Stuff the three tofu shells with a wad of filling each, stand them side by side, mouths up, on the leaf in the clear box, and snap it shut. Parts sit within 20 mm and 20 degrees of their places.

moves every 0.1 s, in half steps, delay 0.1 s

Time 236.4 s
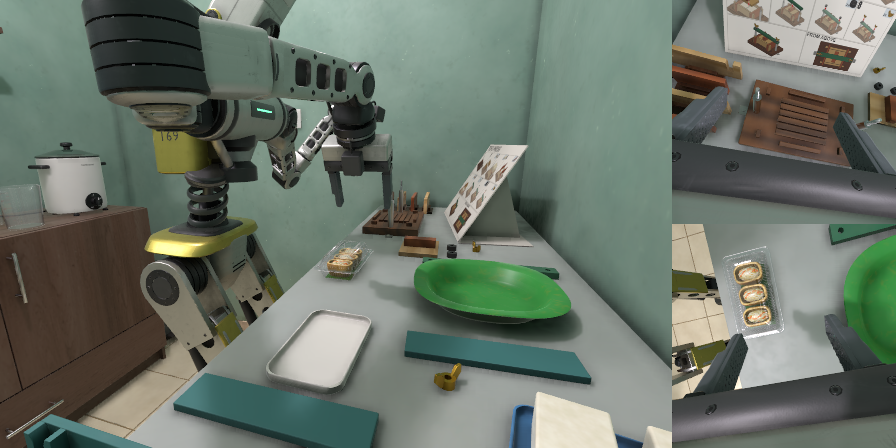C513 R514528406513591540595500469080e463480327 L543508555573565478472499404110e455526562

hold
hold
R500502500
hold
hold
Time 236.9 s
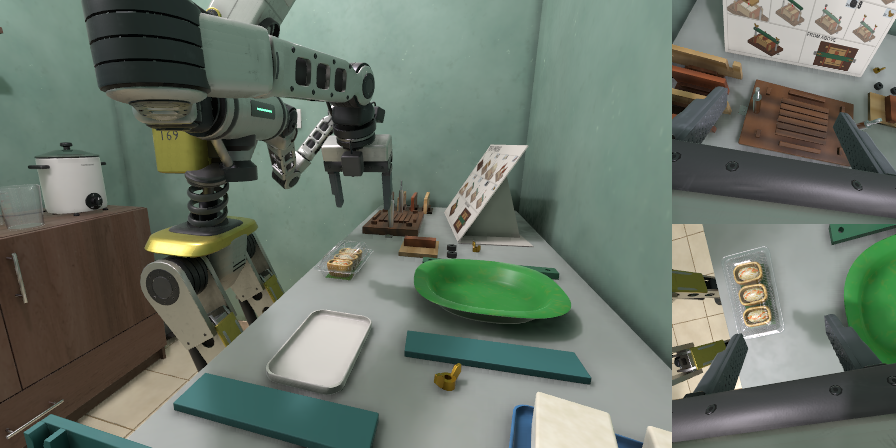C513 R514528406513591540595500469080e463480327 L543508555573565478472499404110e455526562

hold
hold
hold
hold
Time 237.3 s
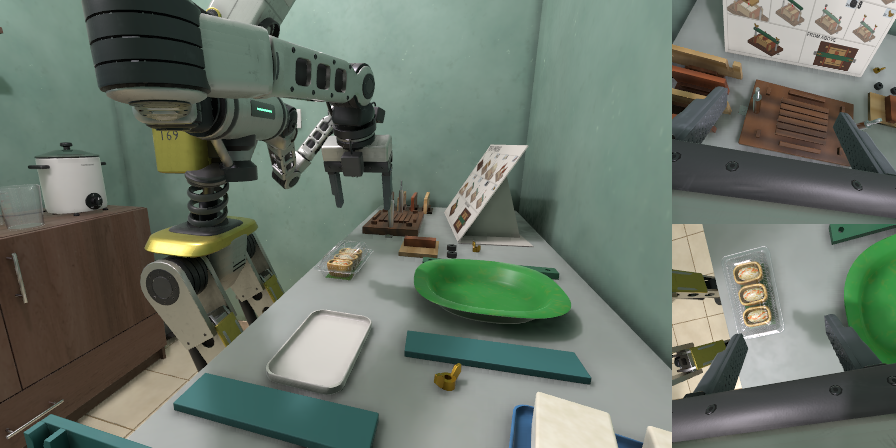C513 R514528406513591540595500469080e463480327 L543508555573565478472499404110e455526562

hold
hold
hold
